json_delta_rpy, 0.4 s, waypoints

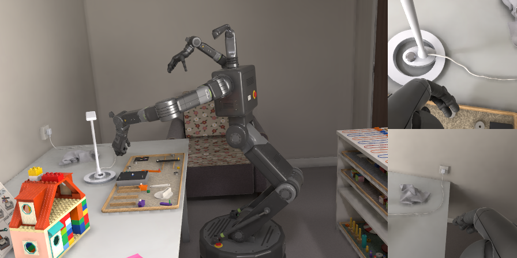R 461 -226 478, -5 41 -91, 99 12 0, 96, tips 15 -12 123, 21 106 124, 4 106 125, -13 107 122, -28 104 102. L 512 370 124, 2 -77 -64, -52 -55 65, 32, tips 15 -24 124, 23 -70 125, 6 -71 125, -10 -40 66, -21 -39 59. Base. Camera -648 1992 696, 41 -88 -24, -91 -40 -7

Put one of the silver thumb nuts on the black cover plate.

{"right": {"position": {"x": 0.2, "y": -0.2, "z": -0.1}, "rotation": {"roll": 0.0, "pitch": -0.1, "yaw": 0.0}}, "left": {"position": {"x": -0.5, "y": -6.1, "z": -20.8}, "rotation": {"roll": 14.2, "pitch": 13.0, "yaw": 19.2}, "thumb": {"thumb_x": 0.1, "thumb_y": 0.2, "thumb_z": 0.0}, "index": {"index_x": 0.0, "index_y": -0.2, "index_z": 0.0}, "middle": {"middle_x": 0.7, "middle_y": 0.4, "middle_z": -0.1}, "ring": {"ring_x": 0.0, "ring_y": 0.0, "ring_z": 0.1}, "little": {"little_x": 0.3, "little_y": 0.0, "little_z": 0.1}}}
